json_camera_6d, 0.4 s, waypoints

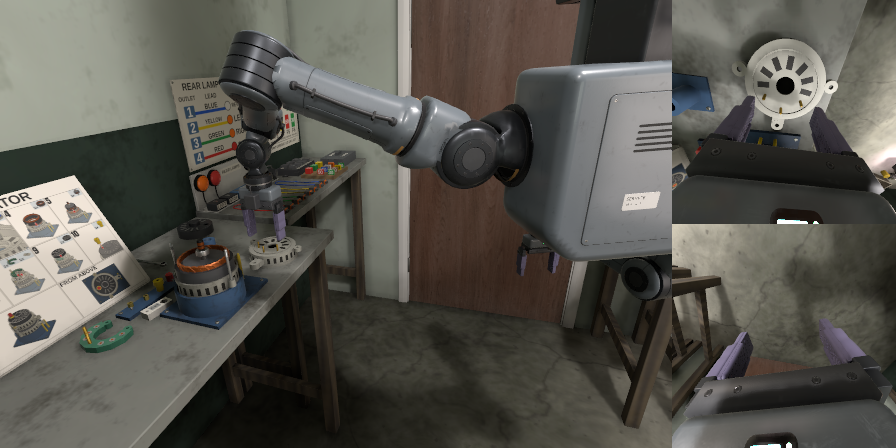R 657 150 1213, 7 92 38, -100 8 -3, 94. L -180 21 949, 6 92 38, 91 10 -40, 78. Base. Camera 1288, -7 -92 -38
{"right": {"position": [0.657, 0.150, 1.213], "rotation": [0.058, 0.376, -0.925, -0.996, 0.084, -0.029], "gripper": 0.094}, "left": {"position": [-0.180, 0.021, 0.949], "rotation": [0.410, -0.373, 0.832, 0.910, 0.103, -0.402], "gripper": 0.078}, "base": [0.000, 0.000, 0.000]}

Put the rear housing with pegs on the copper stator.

{"right": {"position": [0.657, 0.150, 1.213], "rotation": [0.058, 0.377, -0.925, -0.996, 0.084, -0.029], "gripper": 0.094}, "left": {"position": [-0.179, 0.050, 0.962], "rotation": [0.416, -0.372, 0.830, 0.907, 0.105, -0.408], "gripper": 0.078}, "base": [0.000, 0.000, 0.000]}
